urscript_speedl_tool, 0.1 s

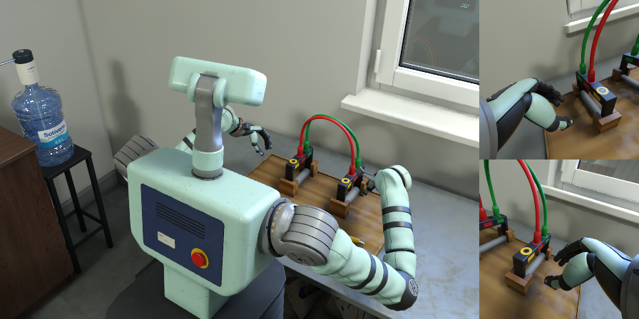R 354 946 1167, -39 85 34, 59 -6 80, 31, tips 13 17 105, 18 61 106, 3 62 105. L 56 943 1387, 44 86 -27, -53 0 -85, 31, tips 12 -18 104, 18 -61 106, 3 -62 105. Base. Camera 1092, -2 58 82, 100 3 0

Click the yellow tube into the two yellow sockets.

speedl(in_tool([-0.032, -0.089, 0.021, -0.04, -0.63, -0.10]), a=5) # right
rq_move(157) # right
set_thumb([0.000, 0.000, 0.000]) # right
set_index([0.000, 0.000, 0.000]) # right
set_middle([0.000, 0.000, 0.000]) # right
speedl(in_tool([-0.060, 0.078, 0.016, 0.13, -0.63, 0.00]), a=5) # left
rq_move(157) # left
set_thumb([0.000, 0.000, 0.000]) # left
set_index([0.000, 0.000, 0.000]) # left
set_middle([0.000, 0.000, 0.000]) # left
set_base([0.000, 0.000, 0.00])
